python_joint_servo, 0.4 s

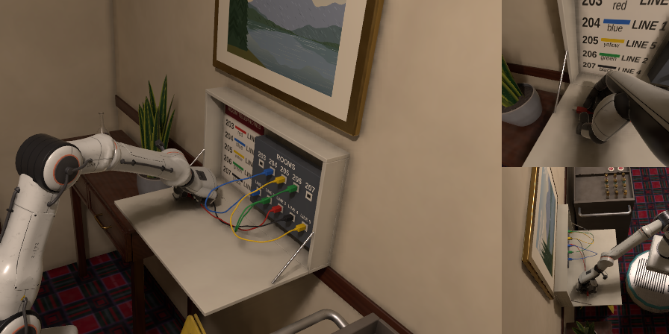R joints -43 20 98 22 19 10, 531 561 2, -17 52 -84, 95 30 -1, 2, tips 24 47 155, 26 80 158, 9 62 105, -14 57 94, -30 55 85. Torso joints 433. Base. Camera 298 -845 821, 27 86 -44, 96 -26 7
arm.servo_j([-0.757, 0.344, 1.711, 0.391, 0.335, 0.170])
arm.gripper.move(0.002)
arm.move_thumb(0.024, 0.047, 0.155)
arm.move_index(0.026, 0.080, 0.158)
arm.move_middle(0.009, 0.062, 0.105)
arm.move_ring(-0.014, 0.057, 0.094)
arm.move_little(-0.030, 0.055, 0.085)
torso.move(0.433)
base.move(0.000, 0.000, 0.000)

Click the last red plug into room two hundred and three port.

arm.servo_j([-0.774, 0.309, 1.694, 0.176, 0.368, 0.410])
arm.gripper.move(0.000)
arm.move_thumb(0.027, 0.066, 0.145)
arm.move_index(0.030, 0.061, 0.146)
arm.move_middle(0.009, 0.062, 0.100)
arm.move_ring(-0.014, 0.057, 0.090)
arm.move_little(-0.029, 0.056, 0.081)
